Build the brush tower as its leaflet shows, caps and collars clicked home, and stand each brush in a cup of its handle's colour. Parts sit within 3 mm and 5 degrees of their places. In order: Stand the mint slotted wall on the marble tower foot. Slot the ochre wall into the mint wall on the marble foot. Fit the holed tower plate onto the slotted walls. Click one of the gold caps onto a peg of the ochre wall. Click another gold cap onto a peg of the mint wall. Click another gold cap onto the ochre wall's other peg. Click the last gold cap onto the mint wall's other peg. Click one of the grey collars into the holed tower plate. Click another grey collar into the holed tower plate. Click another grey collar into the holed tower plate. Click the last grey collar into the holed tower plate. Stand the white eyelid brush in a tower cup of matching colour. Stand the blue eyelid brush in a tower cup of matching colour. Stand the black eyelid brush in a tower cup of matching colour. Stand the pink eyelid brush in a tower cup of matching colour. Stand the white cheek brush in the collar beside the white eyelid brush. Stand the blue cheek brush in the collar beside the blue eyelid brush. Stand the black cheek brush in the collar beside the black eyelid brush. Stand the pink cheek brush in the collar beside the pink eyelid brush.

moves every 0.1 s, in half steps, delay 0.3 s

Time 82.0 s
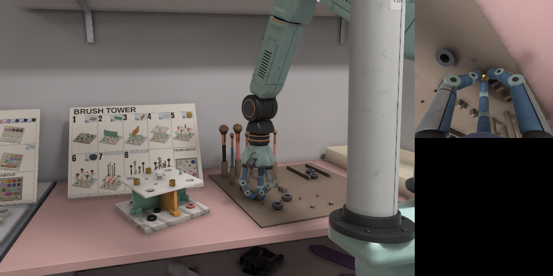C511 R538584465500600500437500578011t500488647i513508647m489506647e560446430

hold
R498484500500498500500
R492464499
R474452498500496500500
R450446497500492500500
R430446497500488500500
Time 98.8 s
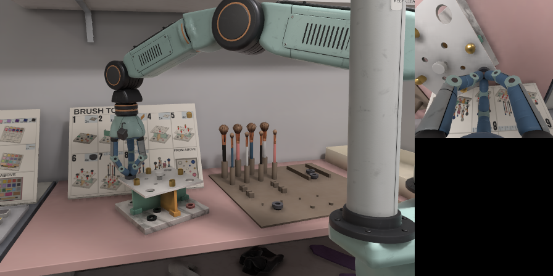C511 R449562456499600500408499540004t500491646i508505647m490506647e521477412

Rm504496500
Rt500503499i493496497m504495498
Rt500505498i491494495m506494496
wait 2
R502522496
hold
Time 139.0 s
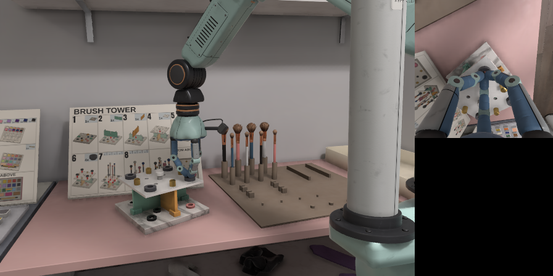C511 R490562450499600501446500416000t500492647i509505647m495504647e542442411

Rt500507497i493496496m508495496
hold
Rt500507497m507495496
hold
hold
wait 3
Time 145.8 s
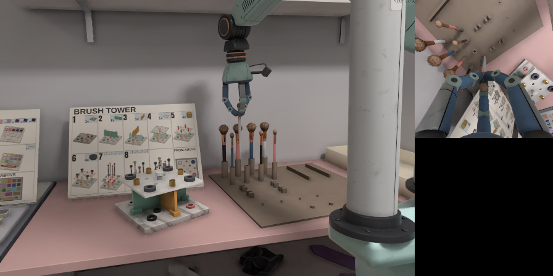C511 R525527492507600501426506433003t500490646i508505646m491505646e563436422

R427490429498478502500
R418490438500478500500
R410492451500480500500
R405492461498480502500
R401492466498480502500
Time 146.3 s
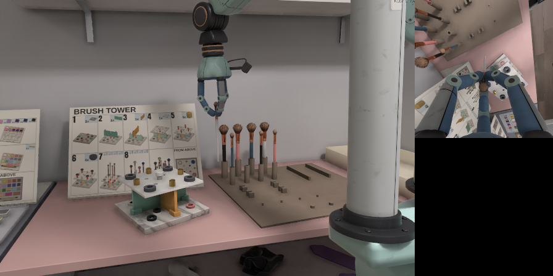C511 R507525470505600501440504420003t500490646i508505646m491505646e558430411

R400492470500482502500
R402494470500484502500
R408498473500486502500
R424512477500490502500
R443524482
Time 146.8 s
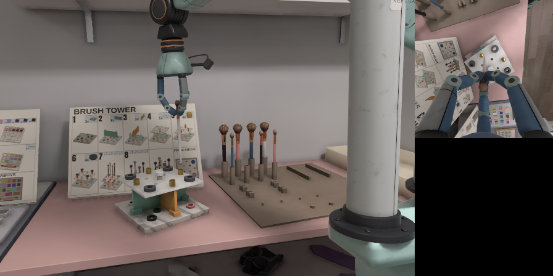C511 R480522459505600502456504410003t500490646i508505646m491505646e544438408

R469526491
R490522499
R500514502
hold
hold
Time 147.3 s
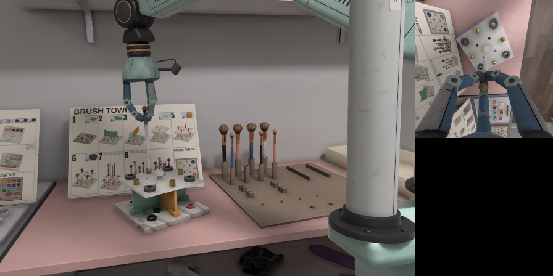C511 R462526454504600502463504407003t500490646i508505646m491505646e532450407

hold
hold
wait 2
R488500501
R474500503
R463500507502500498500
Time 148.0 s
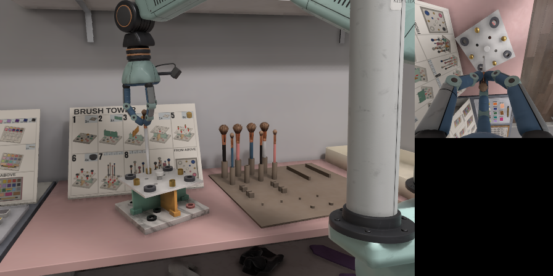C511 R462527454504600502463504407003t500490646i508505646m491505646e532450407

R461500508
R469502505
R480502504
hold
hold
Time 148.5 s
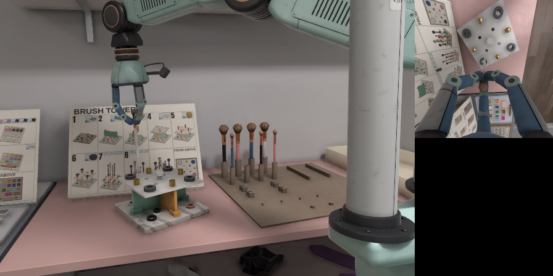C511 R454527456505600503462505407003t500490646i508505646m491505646e526460409

hold
R500500500
hold
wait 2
R514502497
R529506495500500502500
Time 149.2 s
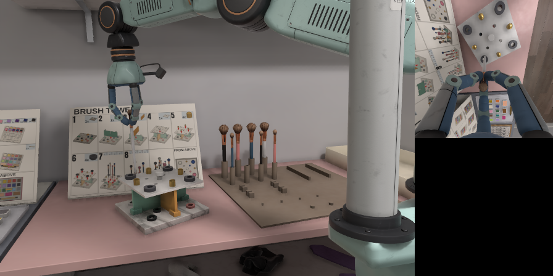C511 R452527456505600503462505407003t500490646i508505646m491505646e523466409

R539506494502500504500
R539508494502500504500
R525516494
R510526497
R502538500
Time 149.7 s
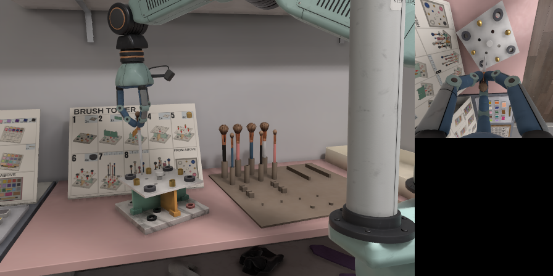C511 R458529455503600504462505407003t500490646i508505646m491505646e528455408

R502546500500500502500
R502554500
R502554500500500502500i488493493m512492492
R500548500
R500534500
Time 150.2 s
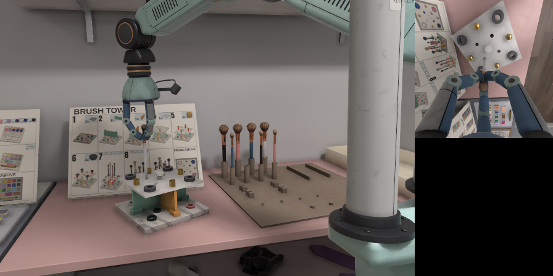C511 R461538454501600504463504407003t500490646i508505646m491505646e531452408

R502526500
R502520500
R500510500
hold
hold
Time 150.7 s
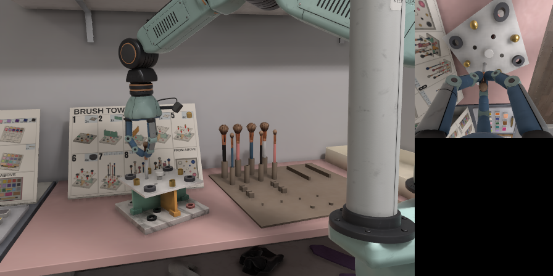C511 R461549454501600504463504407003t500490646i508505646m491505646e529455409

Rt500508496i491495495m510494494
Rt500503498i497498498m503498498
Rt500499500i501501500m499500500
Rt500497500i503502500m497501500
Rt500495500i504502500m496502500
Rt500491500i508505500m493505500
Rt500493500i506504500m494504500
Rt500496500m496503500
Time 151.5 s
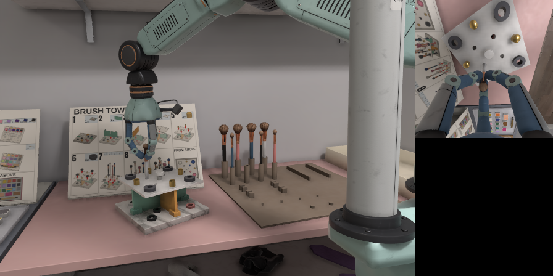C511 R461550454501600504463504407007t500488646i510506647m489505647e529456410

hold
hold
R500480500
R500460500t500498500i502501500m498501500
R502448500500502500500
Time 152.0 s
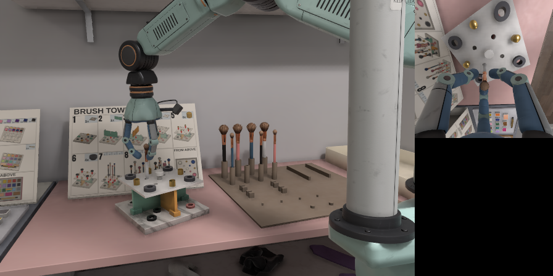C511 R461550454501600504463504407023t500480646i517510646m483510646e529456410

R508446505m499501500
R526450521500506500500
R548466539498510500500
R569480553498514502500
R581490560498518502500
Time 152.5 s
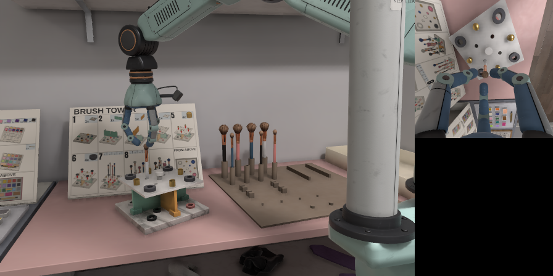C511 R462539455501600504462504408027t500479646i518511646m481511646e531451408

R586496565498522500500
R586502565498522500500
R584504564498522500500
R586506565500524500500
R586508565500524500500
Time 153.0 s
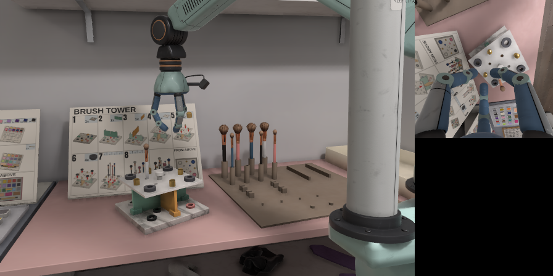C511 R481534469500600502448502415027t500478646i518511646m482511646e543444414

R586508565498522500500
R584508564498520500500
R579510560500518498500
R567510551500514498500
R554512541500510500500
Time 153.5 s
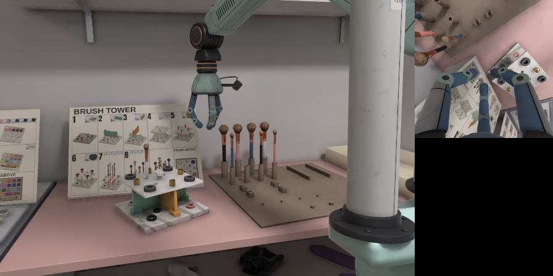C511 R504536486499600501431500428027t500478646i518511646m482511646e554442422

R538514528500506500500
R523514516
R507508507
hold
hold
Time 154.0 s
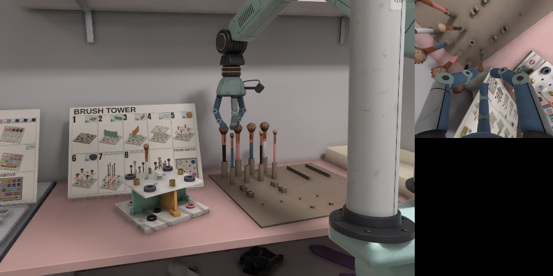C511 R521539499499600500423500437027t500478646i518511646m482511646e561445429

hold
R500500500500502500500
hold
hold
R498516500
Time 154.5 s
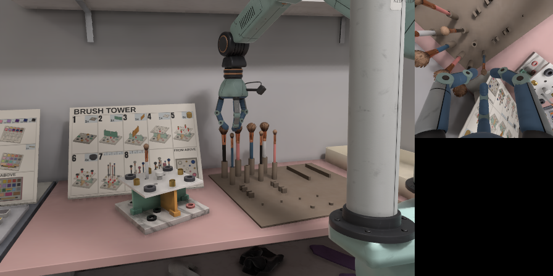C511 R522540500500600500423500437027t500478646i518511646m482511646e562445430

R498532500
R498544502
R498546502t500504500i496497500m504498500
R500538500
R500526500t500504500m504498500
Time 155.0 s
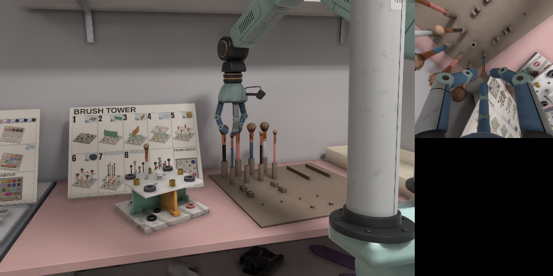C511 R522544500500600500422500437027t500478646i519511646m482511646e561447430

R500512500t500504500i496498500m504497500
Rt500504500i496498500m504497500
Rt500504500i496498500m504497500
Rt500504500i496497500m504498500
Rt500504500i496497500m504498500
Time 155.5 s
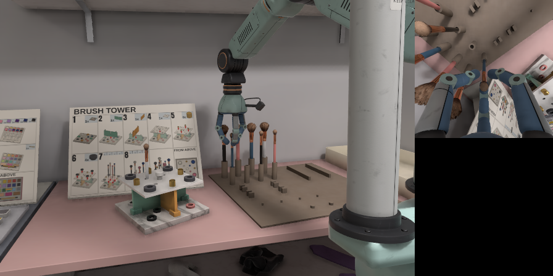C511 R522552500500600500422500437016t500484646i514508647m486508647e560450433

Rt500504500i495497500m504498500
Ri497499500m505497500
Rt500503498i495497497m505497497
Rt500507496i490494493m510494493
Rt500510494i485492490m514492490
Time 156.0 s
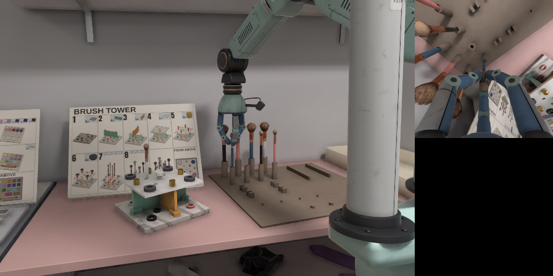C511 R522552500500600500422500437006t500489647i509505648m491505647e560450433

Ri486493491m513493491
Ri487493492
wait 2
R500482500
R500462500
R500450500
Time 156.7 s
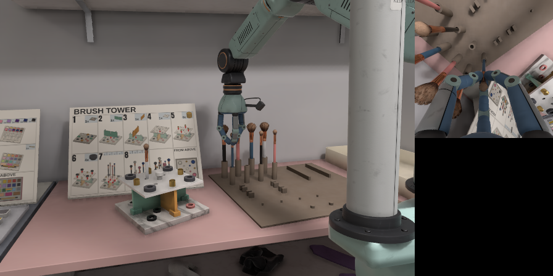C511 R522552500500600500422500437003t500490646i508504646m492505646e560450433

R498446500
R496446500
R492448495500498500500
R474458481500494500500
R453468463500492500500
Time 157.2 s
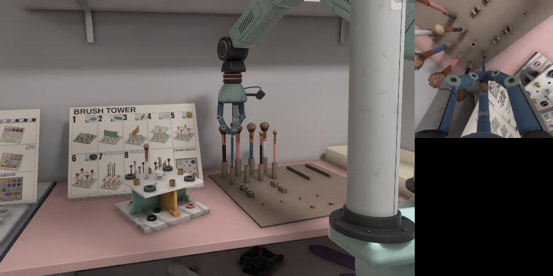C511 R522542500500600500422500437003t500490646i508504646m492505646e561446430

R433474447498488500500
R421472440498484500500
R416474436500482500500
R416478434500482502500
R416480436500482502500
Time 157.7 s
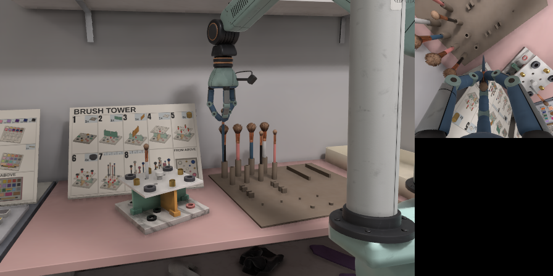C511 R512531493500600500426500433003t500490646i508504646m492505646e558442424

R418480438500482502500
R420484438500482502500
R422490438500484502500
R431500447500488500500
R448510459498492500500
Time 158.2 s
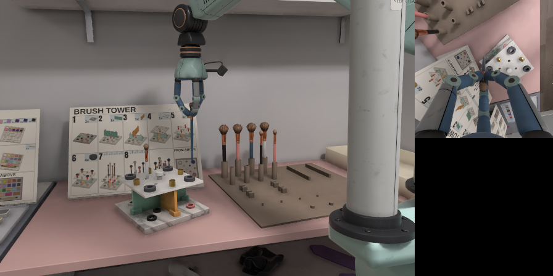C511 R489525475499600501439500421003t500490646i508504646m492505646e548440416

R468518475
R487520491500498502500
R496512498
hold
hold
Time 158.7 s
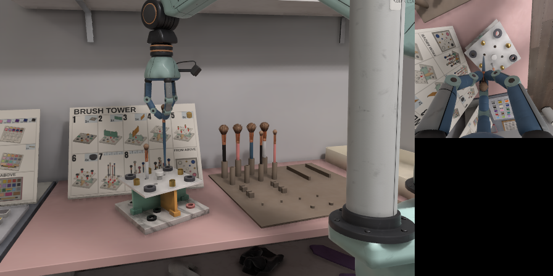C511 R472526462499600500447500415003t500490646i508504646m492505646e540444411

hold
hold
Ri488492492m512493493
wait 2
R498512500500500498500
R494522499500500496500
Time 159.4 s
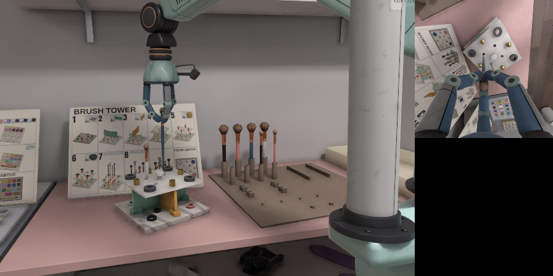C511 R472527462498600500448499415003t500490646i508504646m492504646e540444411

R494528499500500496500
R498530500
R502538500
R502548500500500502500
R502552500
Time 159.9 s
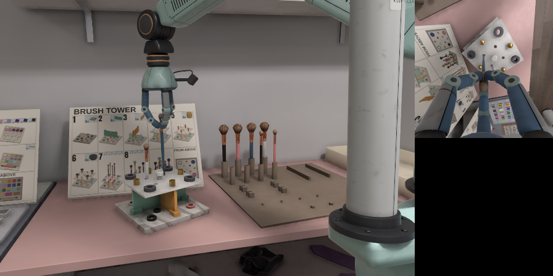C511 R471532462501600500448501415003t500490646i508504646m492505646e538447412

R502550500
R502542500
R500532500
R500522500
R500516500
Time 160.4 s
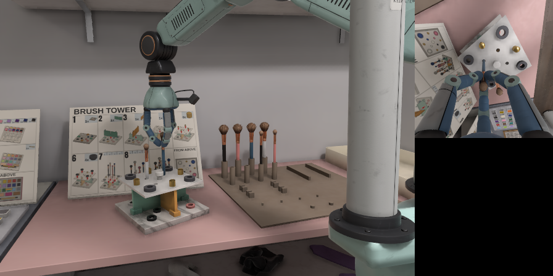C511 R471545462500600500448500415003t500490646i508504646m492505646e536450413

R500510500
hold
hold
hold
Rt500505497i494496496m506496496
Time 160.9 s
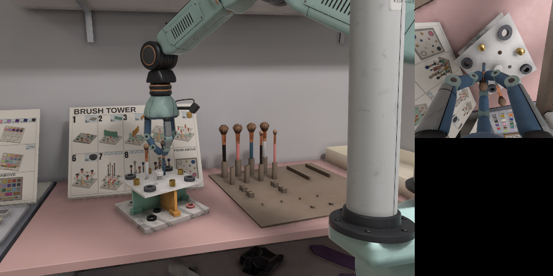C511 R471550462500600500448500415003t500490646i508504646m492505646e535453414

Rt500501500i499500500m501500500
Rt500498500i502501500m498501500
Rt500496500i503502500m496502500
Rt500492500i508504500m492504500
Rt500492500i507505500m492504500
Rt500496500i505503500m495503500
Rt500499500i502502500
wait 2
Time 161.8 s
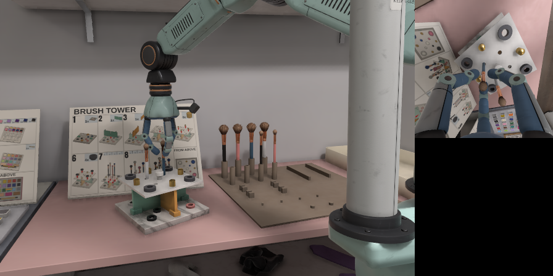C511 R471550462500600500448500415021t500481646i516509647m484509646e535453414

R500482500
R500460500t500498500i502501500m498501500
R504446500
R510444505
R529452517500502500500
R551466531500504500500
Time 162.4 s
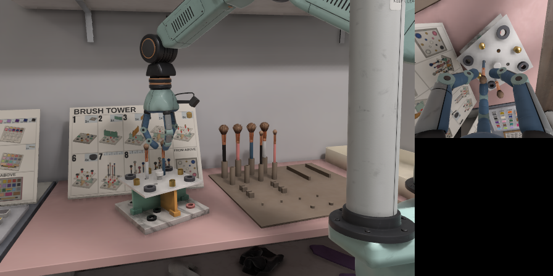C511 R471545462500600500448500415023t500480646i517510647m483509646e536451414

R574480545500504500500
R587490555500504500500
R591496557500506500500
R593500557500506500500
R593504555498506498500
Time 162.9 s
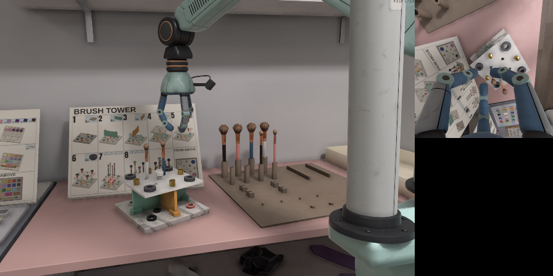C511 R485534470499600501445500416027t500479646i519511647m481510646e544443414

R589504555500508498500
R591506557500508498500
R591506555500506498500
R591508555500506500500
R589508555500506500500
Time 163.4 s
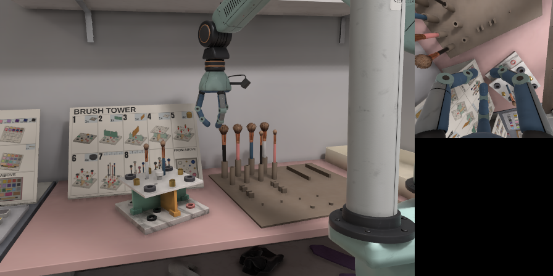C511 R510535485499600500440500420027t500479646i519511647m481510646e557439420

R589508555500504498500
R584508550502504498500
R574512543502504500500
R559512536500504500500
R538512526
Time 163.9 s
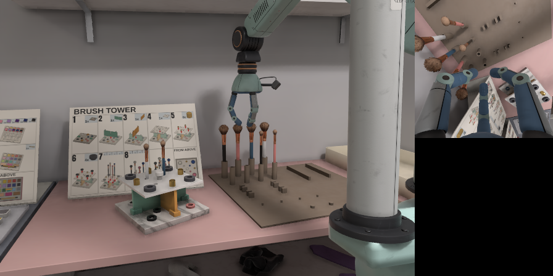C511 R535537500500600500436499423027t500479646i519511647m481510646e568440428

R521514514
R510508505
hold
hold
hold
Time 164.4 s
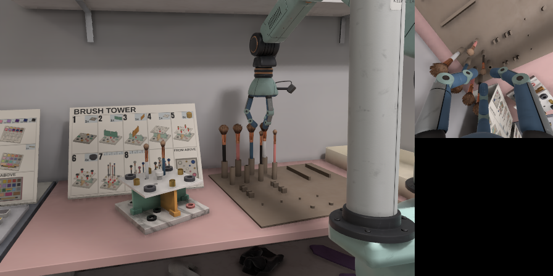C511 R547540508499600499434499424027t500479646i519511647m481510646e573443433

hold
R498516500
R496532502
R498544502
R498548500t500504500i496498500m504498500
R500538500
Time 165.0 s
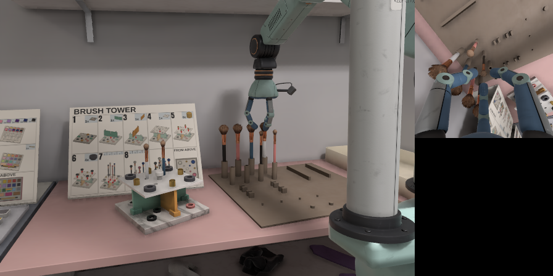C511 R547542508500600500435500424027t500479646i519511647m481510646e573443433

R500524500t500504500i496498500
R500512500t500504500i495497500m504498500
Rt500504500m504498500
Rt500504500i495497500m504498500
Rt500504500i495497500m504498500
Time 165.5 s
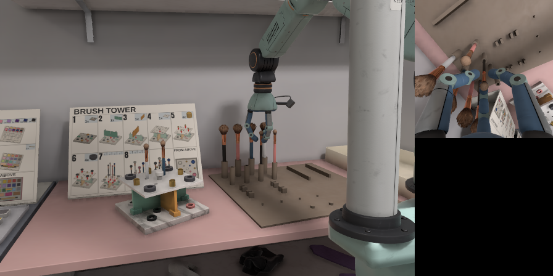C511 R547552508500600500435499424019t500483646i515509647m485508646e572448436

Rt500504500i495497500m504498500
Rt500504500i495497499m504498500
Rt500502500i499499499m501500500
Rt500503498i494497496m505497497
R500500500t500507496i489494493m510494493
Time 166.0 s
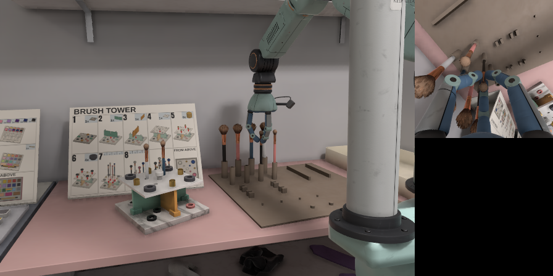C511 R547552508500600500435500424007t500489646i509505647m490506647e572448436

Rt500510494i485491491m514492491
Ri486492492
hold
Ri487493492
hold
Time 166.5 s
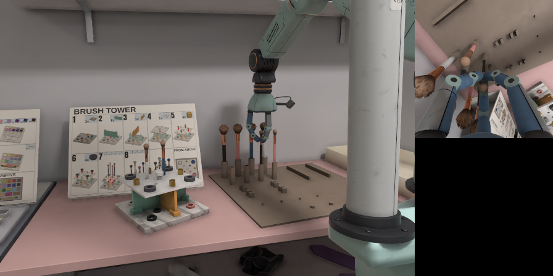C511 R547552508500600500435500424003t500490646i508504646m491505646e572448436

hold
R500482500
R500462500
R500450500
R498446500
R496444500
R493448493500498500500
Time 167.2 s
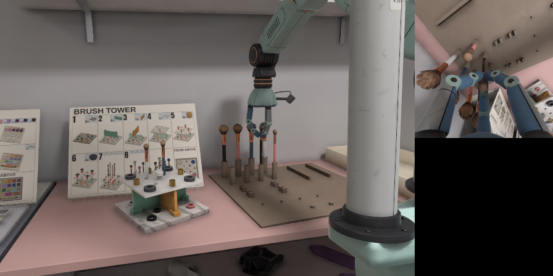C511 R547547508499600500435500424003t500490646i507504646m491505646e572446435

R474462479500494500500
R453474461500492500500
R435478447500488500500
R424480436498482500500
R418482432498478500500
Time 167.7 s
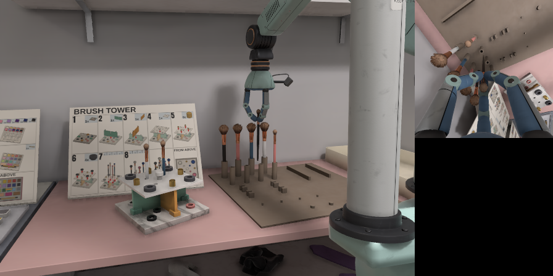C511 R543534505499600500437500423003t500490646i507504646m491505646e572440430

R418484432500478500500
R416486430500476500500
R416486430498476502500
R418486432498476502500
R418486432500476502500
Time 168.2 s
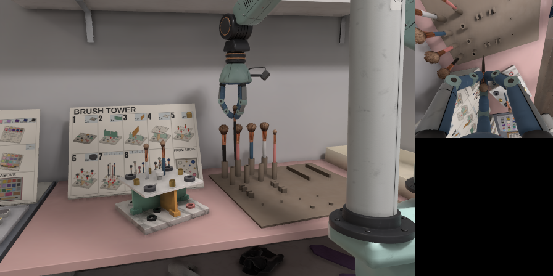C511 R521529487500600501452500412003t500490646i507504646m491505646e565434420

R416486430500474502500
R416488430500476500500
R416488430498476500500
R420490432498478502500
R420494432500480502500
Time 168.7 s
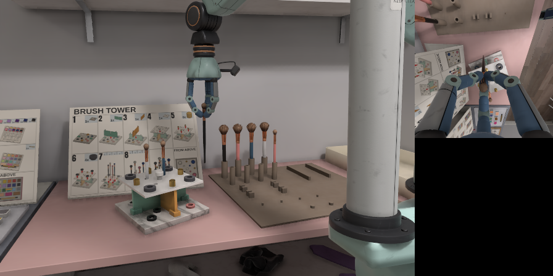C511 R498525468499600500474500403003t500490646i507504646m491505646e556431411

R424498436500482502500
R431506443500486502500
R448514457500490500500
R468518475498494500500
R487520489498498502500
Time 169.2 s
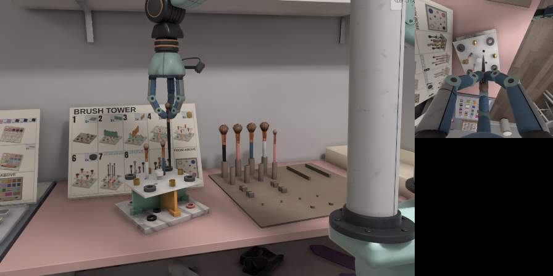C511 R476523449499600500493500400003t500490646i507504646m491505646e546434404

R498514498
R500504500
hold
hold
hold
